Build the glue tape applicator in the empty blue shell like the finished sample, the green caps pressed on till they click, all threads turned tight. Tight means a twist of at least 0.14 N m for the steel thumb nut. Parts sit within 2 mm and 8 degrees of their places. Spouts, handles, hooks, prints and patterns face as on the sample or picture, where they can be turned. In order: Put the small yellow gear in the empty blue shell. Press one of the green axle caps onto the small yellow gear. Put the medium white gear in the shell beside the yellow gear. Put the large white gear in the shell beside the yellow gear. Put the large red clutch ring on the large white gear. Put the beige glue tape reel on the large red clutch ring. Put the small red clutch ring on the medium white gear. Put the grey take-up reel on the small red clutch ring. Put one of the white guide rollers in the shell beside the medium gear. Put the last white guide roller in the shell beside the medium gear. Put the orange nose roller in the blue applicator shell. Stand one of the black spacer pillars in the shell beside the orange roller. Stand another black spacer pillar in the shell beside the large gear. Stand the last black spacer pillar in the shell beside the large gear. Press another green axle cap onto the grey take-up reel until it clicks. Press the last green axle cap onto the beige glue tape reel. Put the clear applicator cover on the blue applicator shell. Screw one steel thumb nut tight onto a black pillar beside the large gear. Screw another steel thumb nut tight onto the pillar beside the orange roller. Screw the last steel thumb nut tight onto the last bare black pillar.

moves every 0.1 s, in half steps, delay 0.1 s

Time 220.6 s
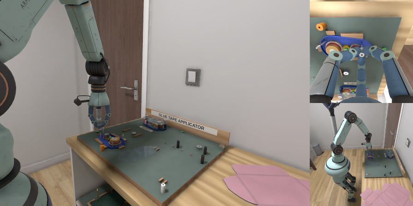C513 R441567422500600500472500596006t500491646i509506646m489507646e433435369

R500506500500500500500
R500500500
hold
hold
R500504500
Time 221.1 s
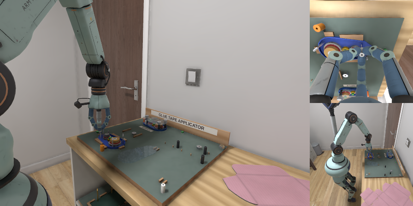C513 R441568422500600500472500596006t500491646i509506646m489507646e434436371

R500508500i486494492m513491492
R500508500
R501506502
R501508502
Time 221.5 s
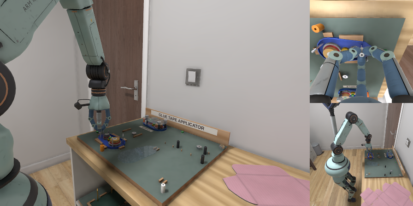C513 R441570422500600500472500596006t500491646i509506646m489506646e434437372

R500508500
R500510500
R500510500
R500510500
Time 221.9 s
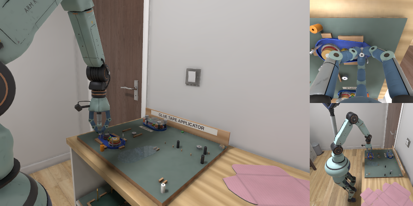C513 R441572422500600500472500596006t500491646i509506646m489506646e434438373

R500510500
R500510500
R500510500
R500510500
